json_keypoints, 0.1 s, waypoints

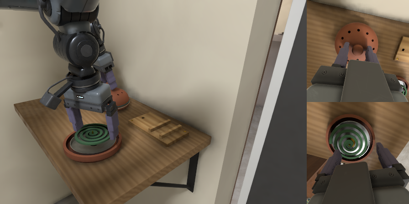R 445 8 69, 15 8 -99, 47 -88 0, 94. L 633 246 89, 34 0 -94, 1 -100 0, 46. Base. Camera 243 -406 335, 64 66 -39, 73 -68 3
{"right": {"points": [426.7, -1.1, 187.3, 417.9, 58.8, 69.0, 471.4, -41.9, 69.1]}, "left": {"points": [592.1, 245.8, 202.4, 632.8, 213.0, 89.5, 632.4, 278.6, 89.4]}, "base": [0.0, 0.0, 0.000]}

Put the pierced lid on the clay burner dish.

{"right": {"points": [431.5, -39.0, 200.3, 423.6, 20.9, 81.9, 476.9, -79.9, 82.3]}, "left": {"points": [592.8, 245.8, 198.9, 633.7, 213.0, 86.1, 633.4, 278.6, 86.0]}}
